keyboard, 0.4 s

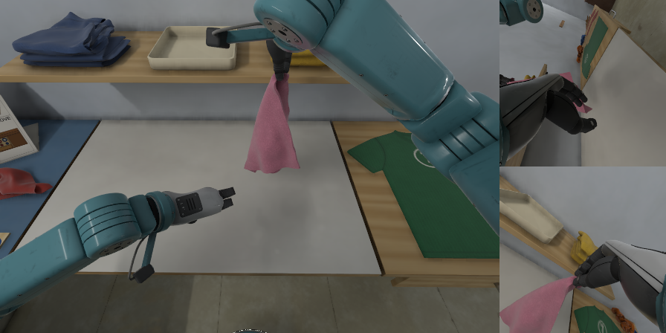R 54 202 405, 4 94 33, 14 -33 93, 0, tips 13 37 126, 19 53 126, 4 52 127. L -82 442 263, 4 85 53, -94 22 -27, 39, tips 15 -20 124, 21 -74 125, 4 -74 125. Base. Head 0 50. Camera 607, 0 76 65, 100 0 0

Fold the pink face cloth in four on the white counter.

R> d1 f3 w2 k3 e9 j1 x1 L> d20 r4 i3 e6 j3
